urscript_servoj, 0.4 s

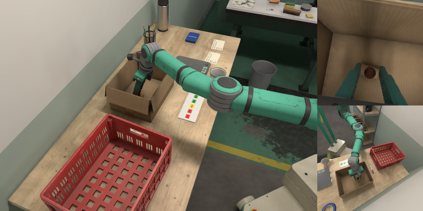R joints 34 91 96 44 94 71 -31, 580 -704 67, 21 -23 -95, -74 -67 0, 43. Camera 854 217 953, -27 -64 -72, -92 39 0
servoj([0.5859, 1.5938, 1.6805, 0.7672, 1.6354, 1.2368, -0.5428])
rq_move(170)

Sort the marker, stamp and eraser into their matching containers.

servoj([0.5331, 1.7020, 1.6514, 0.8596, 1.6098, 1.3113, -0.5715])
